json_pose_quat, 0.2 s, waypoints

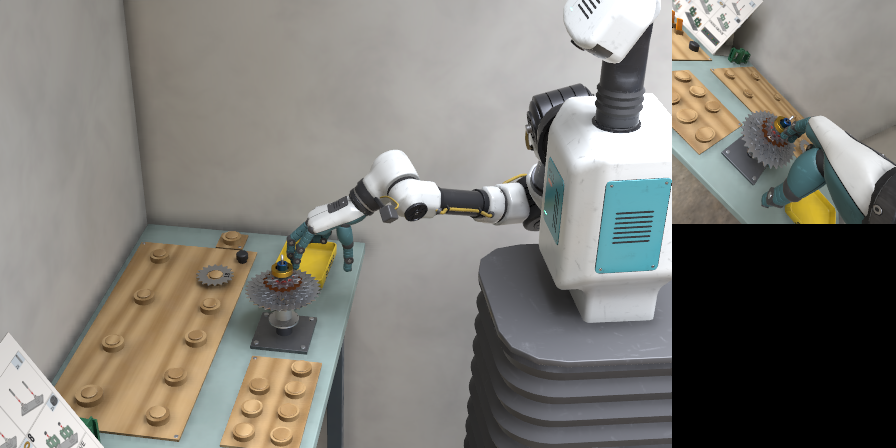R 404 -313 146, 17 0 -98, 98 2 17, 84, tips 15 -5 124, 24 93 127, 7 95 125, -10 40 66, -22 39 59. Base. Camera 494 1291 1208, -6 -85 -52, -100 7 0
{"arm": {"position": [0.404, -0.313, 0.146], "rotation": [0.063, 0.698, 0.711, 0.061], "gripper": 0.084, "thumb": [0.015, -0.005, 0.124], "index": [0.024, 0.093, 0.127], "middle": [0.007, 0.095, 0.125], "ring": [-0.010, 0.040, 0.066], "little": [-0.022, 0.039, 0.059]}, "base": [0.000, 0.000, 0.000]}

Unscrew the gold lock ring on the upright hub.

{"arm": {"position": [0.422, -0.328, 0.145], "rotation": [0.061, 0.700, 0.709, 0.061], "gripper": 0.090, "index": [0.024, 0.101, 0.125], "middle": [0.006, 0.099, 0.126], "ring": [-0.010, 0.040, 0.065], "little": [-0.021, 0.039, 0.059]}}
